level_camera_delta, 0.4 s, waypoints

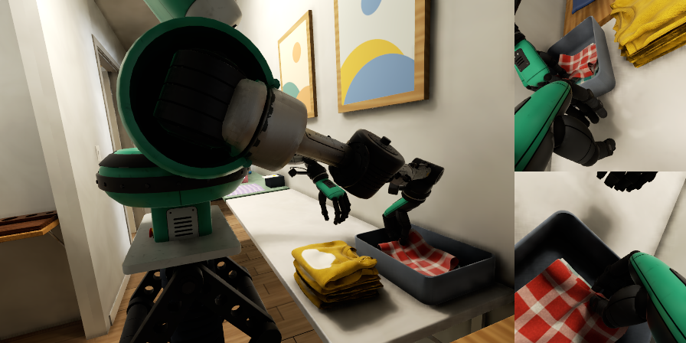R 391 357 691, 10 97 -21, -38 23 90, 0, tips 18 43 122, 22 59 125, 4 57 124, -13 55 122, -28 57 109. L 228 320 824, 1 100 0, -50 0 86, 30, tips 15 -24 125, 21 -70 125, 4 -70 126, -12 -70 122, -28 -72 109. Base. Camera 408, -1 16 99, 100 9 0

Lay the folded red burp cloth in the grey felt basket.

R500504501512499505526t497483502i499507500m501510501r500512500l501511500 L500500500500500500499t500500500i500500500m500500500r500500500l500500500 B500499500
